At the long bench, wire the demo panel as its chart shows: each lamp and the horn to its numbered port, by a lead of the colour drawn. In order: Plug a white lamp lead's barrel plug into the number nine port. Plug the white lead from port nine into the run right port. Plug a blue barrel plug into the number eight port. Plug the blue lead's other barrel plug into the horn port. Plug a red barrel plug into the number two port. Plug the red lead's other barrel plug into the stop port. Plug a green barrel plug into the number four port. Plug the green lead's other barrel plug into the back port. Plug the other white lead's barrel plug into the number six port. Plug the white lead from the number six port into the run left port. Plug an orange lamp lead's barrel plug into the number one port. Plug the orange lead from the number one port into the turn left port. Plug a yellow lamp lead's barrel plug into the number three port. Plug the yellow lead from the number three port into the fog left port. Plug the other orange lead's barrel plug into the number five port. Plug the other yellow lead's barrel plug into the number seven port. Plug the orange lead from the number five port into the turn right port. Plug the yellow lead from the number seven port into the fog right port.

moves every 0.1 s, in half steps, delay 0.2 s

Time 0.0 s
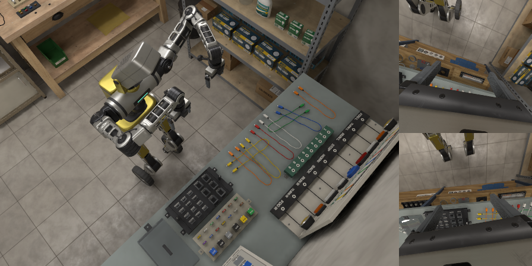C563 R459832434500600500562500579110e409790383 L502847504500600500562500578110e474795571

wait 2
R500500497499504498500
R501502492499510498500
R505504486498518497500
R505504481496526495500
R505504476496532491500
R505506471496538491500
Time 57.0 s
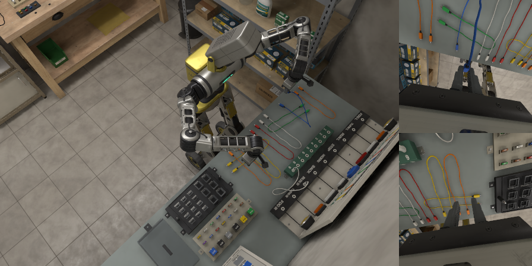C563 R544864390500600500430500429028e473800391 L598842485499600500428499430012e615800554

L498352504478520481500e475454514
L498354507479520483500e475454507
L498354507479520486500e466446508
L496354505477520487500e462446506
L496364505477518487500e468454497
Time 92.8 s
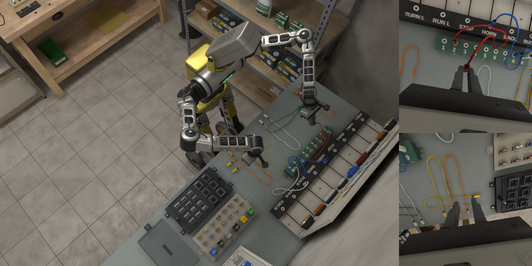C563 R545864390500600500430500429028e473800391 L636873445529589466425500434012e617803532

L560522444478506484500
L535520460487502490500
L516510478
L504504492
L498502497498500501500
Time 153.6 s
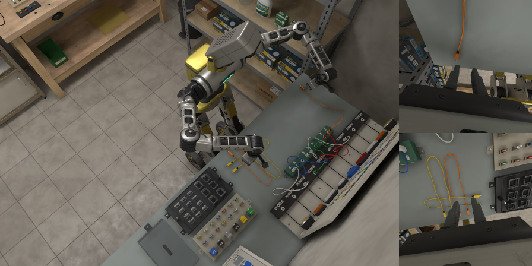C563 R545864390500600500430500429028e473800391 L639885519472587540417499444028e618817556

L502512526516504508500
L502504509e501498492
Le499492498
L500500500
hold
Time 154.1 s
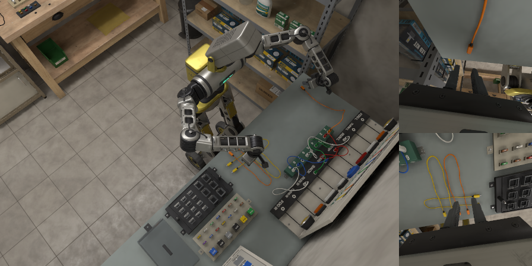C563 R545864389500600500430500429028e473800391 L639888526467579552416500446028e619818553

hold
hold
L499514498
L499532498500498500500
L497546500
L497552500500498500500
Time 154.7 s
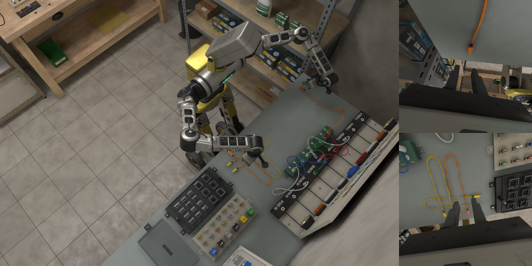C563 R544864390500600500430500429028e473800391 L639890526467579552416500446028e620819552

L497546500
L499536498
L500524500
L500516500
L500508500
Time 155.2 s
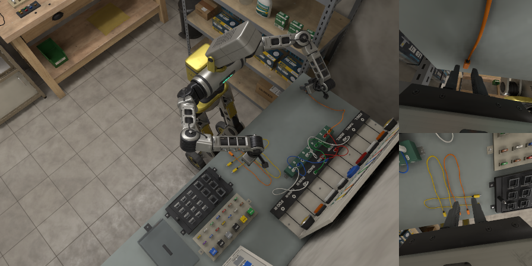C563 R545864389500600500430500429028e473800391 L638901526466578552416500445028e620824549

hold
hold
L500500500500500500472
hold
hold
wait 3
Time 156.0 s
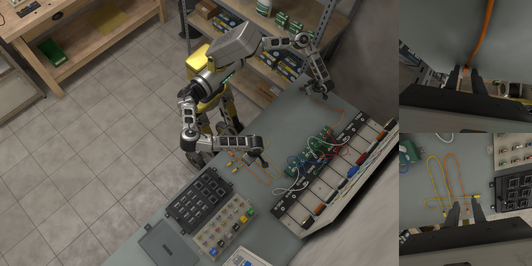C563 R545864389500600500430500429028e473800391 L638903526466579552416500445028e620824549

hold
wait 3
L500484497495500496500
L502466493488498491500
L507446480478492484500
L511436461467486477500
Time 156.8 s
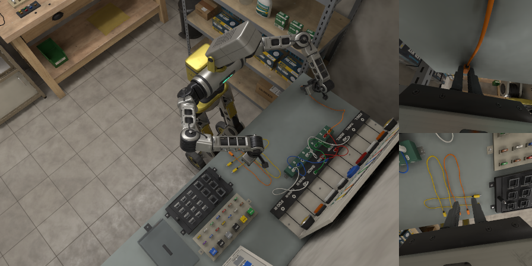C563 R545864389500600500430500429028e473800391 L639901526468581550416500445012e620822552

L514440436461478469500
L520448417459470466500e487478535
L525452408458466462500e491482522
L525454405460466458500e492484519
L528454405463466455500
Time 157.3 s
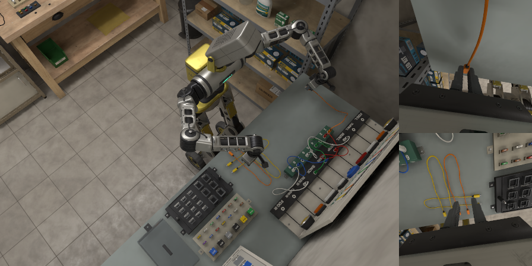C563 R545864390500600500430500429028e473800391 L642886510485598516429500430012e616816564

L533454404466466453500
L541462406470468455500
L550470404473470455500
L563482401478472454500
L572492400482476456500e515488411
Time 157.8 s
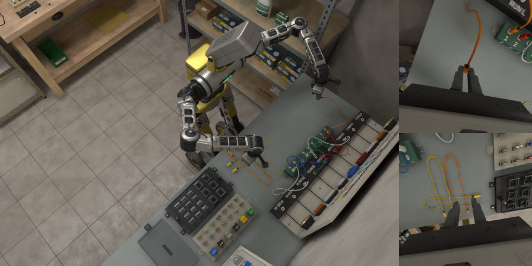C563 R545864390500600500430500429028e473800391 L652874485527595486454500411012e617812559

L576498402484478457500e512496400
L579500409487480457500e507506397
L580510426490484460500e501516409
L580518446492490466500
L567520469495494476500
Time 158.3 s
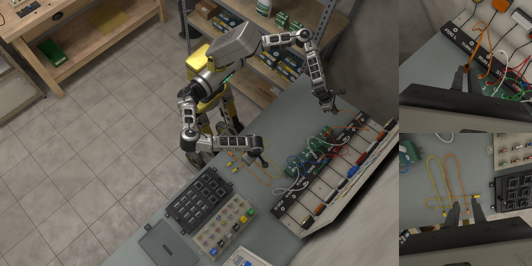C563 R545864389500600500430500429028e473800391 L671872459564574482473500404012e619812534

L547518486496498485500
L526512498
L510506503500500497500
hold
hold
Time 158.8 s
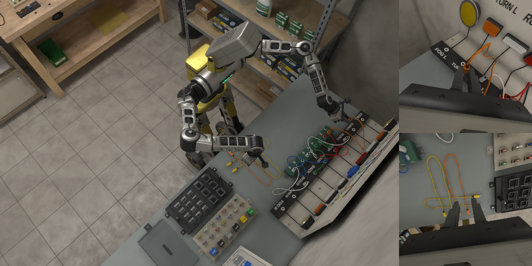C563 R545864390500600500430500429028e473800391 L684876452576563481477499403012e619817526

hold
hold
hold
hold
hold
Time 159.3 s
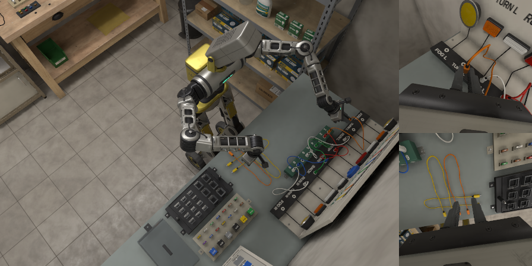C563 R545864389500600500430500429028e473800391 L684876452576563482477500403012e619817526

L522508496
L543518490
L557528486500500497500
L559536485
L541546488
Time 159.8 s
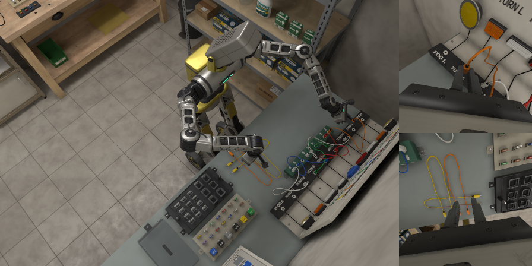C563 R545864389500600500430500429028e473800391 L691880451576562482477500403012e618822521

L519552495
L506546498
L502534499
L499524498
L499522498
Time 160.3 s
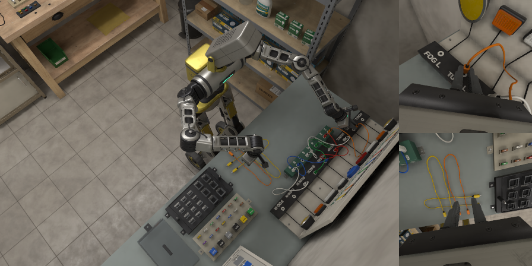C563 R545864390500600500430500429028e473800391 L697891449577562482477500403012e616832514

L501528502
L501538502
L501546502
L501548502
hold
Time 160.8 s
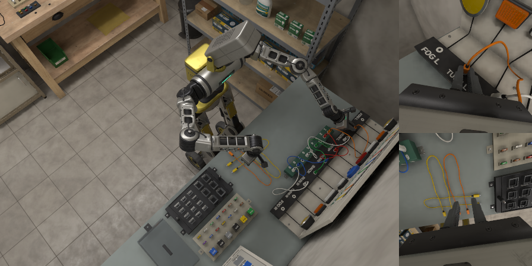C563 R544864390500600500430500429028e473800391 L697895449578560481477500403012e615834512

hold
L498546501
hold
hold
L498520501
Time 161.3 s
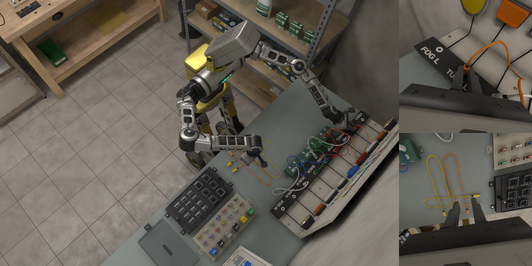C563 R544864390501600500430500429028e473800391 L697895449579559481477500403012e614835512

L498500501
L498496501
hold
hold
hold
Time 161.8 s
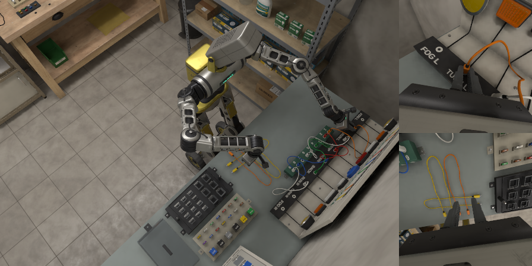C563 R545864389500600500430500429028e473800391 L697895449577562482477500403012e615834513

L497496500500500500510
hold
hold
hold
hold
hold
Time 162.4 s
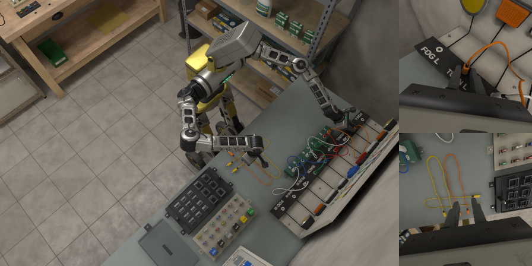C563 R545864390500600500430500429028e473800391 L697894449577562482477500403022e615833513

R489500489 L494494502
R475500474 L482484503e508472517
R454500452 L462466509
R437500437 L441450515
R431500429 L422438520500500503500
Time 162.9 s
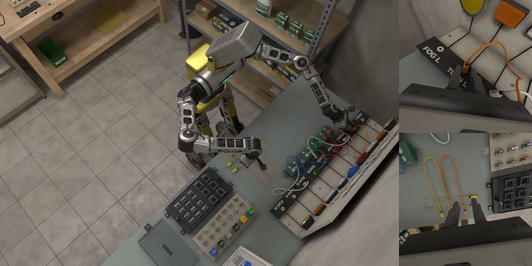C563 R539864384500600500430500429028e468801391 L693890450577561481476500403022e617828517

R432500431 L412430520502500506506
R447502447e460506503 L416434519505498519500
R466502466 L423442518508498534500
R485500484 L431456515512500549500
L429466509515502559500
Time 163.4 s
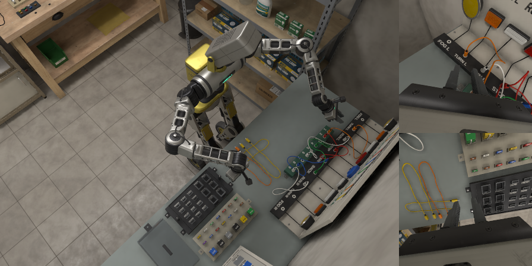C563 R524864369500600500430500429028e455804391 L671874455568571484477500403028e619813532

L412480494514508555500
L397494481512512546500
L385510475510516536500e495488476
L377518468509518528500e494492472
L373520466509518526500
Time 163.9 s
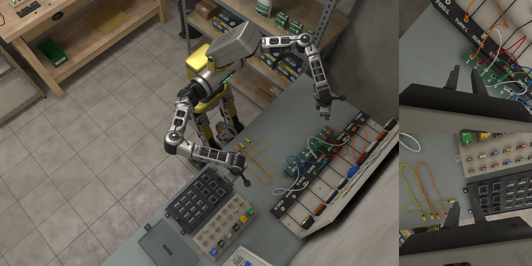C563 R523864368500600500430500429028e455805391 L647870454530595490469500405028e618808529

L373520466509518526500
L374520468510518523500
L373520469510518523500
L373518469511520524500
L374518470513520523500
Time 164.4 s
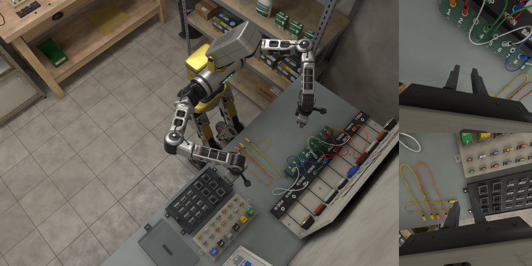C563 R523864368500600500430500429028e455805391 L613875445508600496454500411028e616810518

L376518469513518520500
L376520469514518522500
L377520471515518523500e460518425
L377522471518518524500
L375524472521518524500
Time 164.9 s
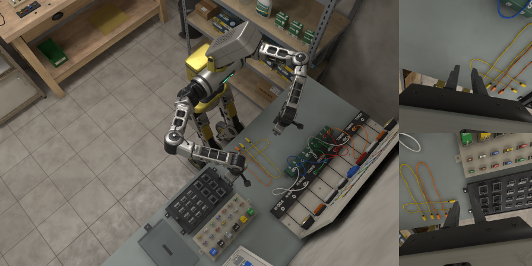C563 R523864368500600500430500429028e455805391 L579880437488599510439500421028e608814499

L377526474521518524500
L383524476521516524500
L393522479520516523500
L418516482516512518500
L446512489510508510500
